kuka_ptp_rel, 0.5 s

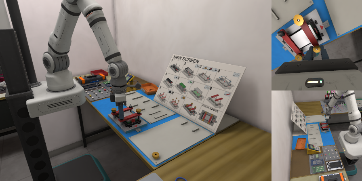R joints 65 32 122 0 26 138, 243 -400 891, 0 0 -100, -40 -92 0, 26. Torso joints 543. Base. Camera -90 -1068 1305, 49 79 -37, 84 -54 -3

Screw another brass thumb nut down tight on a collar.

PTP_REL {A1 0.00, A2 0.02, A3 -0.01, A4 -0.03, A5 -0.03, A6 24.53}
GRIP(40.5)
